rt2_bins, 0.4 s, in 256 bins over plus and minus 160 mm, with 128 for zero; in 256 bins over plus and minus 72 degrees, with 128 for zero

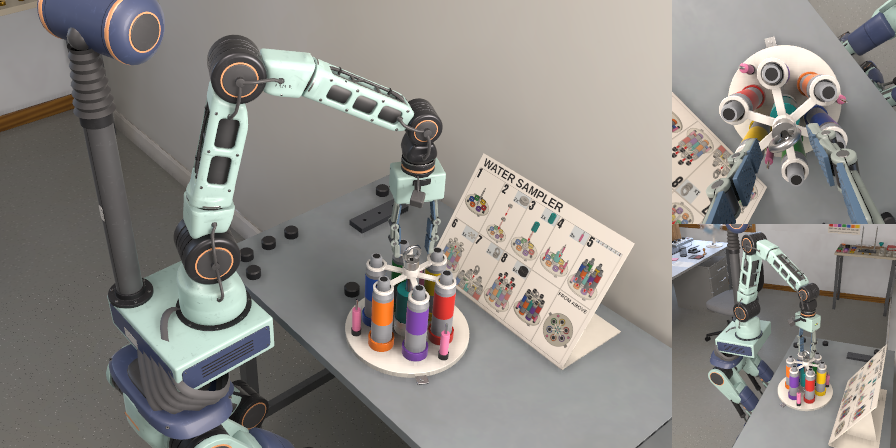R 395 -181 243, 1 0 -100, -88 48 0, 56. Base. Camera -561 -1100 1264, 51 62 -59, 77 -64 0

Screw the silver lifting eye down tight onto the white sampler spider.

0 128 128 128 128 129 206 152 128 128 128
